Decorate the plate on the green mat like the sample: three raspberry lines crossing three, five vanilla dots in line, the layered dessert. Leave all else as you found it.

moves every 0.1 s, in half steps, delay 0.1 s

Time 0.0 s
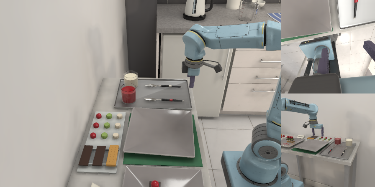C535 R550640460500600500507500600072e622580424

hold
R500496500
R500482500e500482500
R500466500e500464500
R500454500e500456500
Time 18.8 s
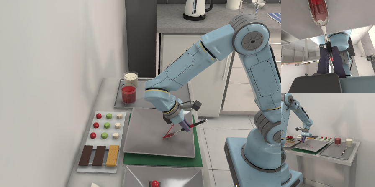C535 R543661421559581493512500599009e575569422

R513490485499502487500
R508498490498500490500
R503506497
R503508501
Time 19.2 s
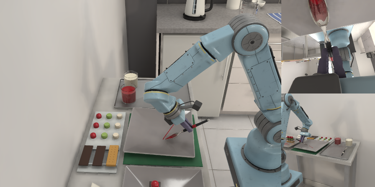C535 R544660419563577492513500599009e574570422

R503508503
R502506505
R504502509
R508500512
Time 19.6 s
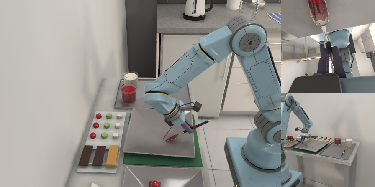C535 R545662420564577491513500599009e574570422

R508500514
R508500514
R508500512
R508500512
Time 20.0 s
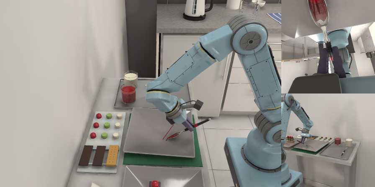C535 R547662423564577491513500599009e575569423

R508500514
R508498514
R508498514
R508500514
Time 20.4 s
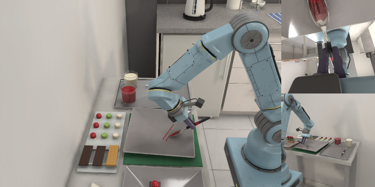C535 R548662425564577491513501599009e576569424

R508500514
R508500512
R508500512
R508500512
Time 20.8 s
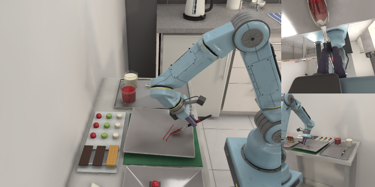C535 R550662429564577491513500599009e577568425

R508498514
R508498514
R508500514
R508500514
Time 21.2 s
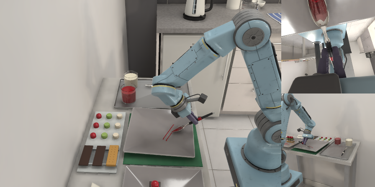C535 R552662431564577491513501599009e578568426

R506500513
R506500513
R508500514
R508498514
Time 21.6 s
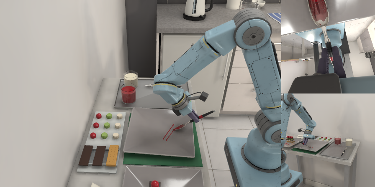C535 R554662434564577491513500599009e579567427

R508498514
R508500514
R508500514
R508498512
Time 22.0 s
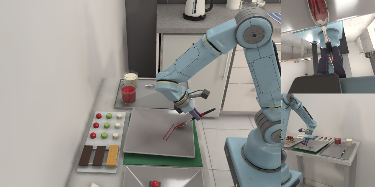C535 R556661437564577491513500599009e580567428

R508498512
R508498514
R508496514
R504492509
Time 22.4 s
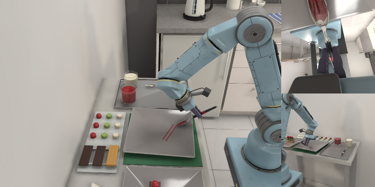C535 R558661440564577491513500599009e582566429

R502488504
hold
hold
hold
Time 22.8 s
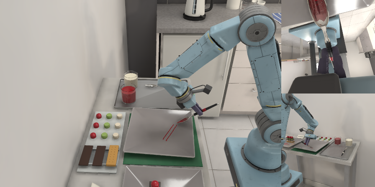C535 R558659441563577491513500599009e583566429

R508494494500500496500
R517490488500500491500
R513498490
R505508496
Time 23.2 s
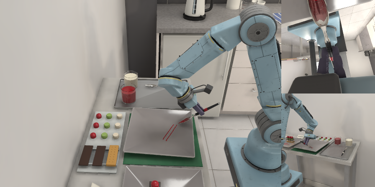C535 R560658440566575492513500599009e584565428

R502510499499500498500
R499506498
R496504495
R494502492
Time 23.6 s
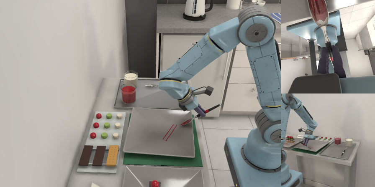C535 R560660439567574491513500599009e582566428

R493500490
R492500488
R492502488
R492502488
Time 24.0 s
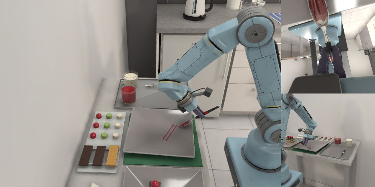C535 R559660437567574491513500599009e581566428

R492500488
R494500487
R494502487
R492502486
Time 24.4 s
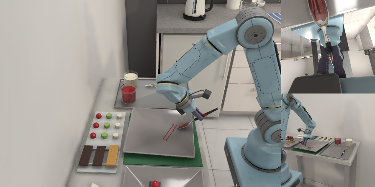C535 R557660434567574492513500599009e580567427

R492500486
R492500488
R492500488
R492500488
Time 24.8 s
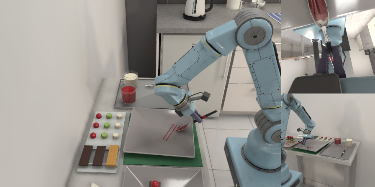C535 R555660431567574491513500599009e579567426

R492500488
R492502488
R492502488
R492500488
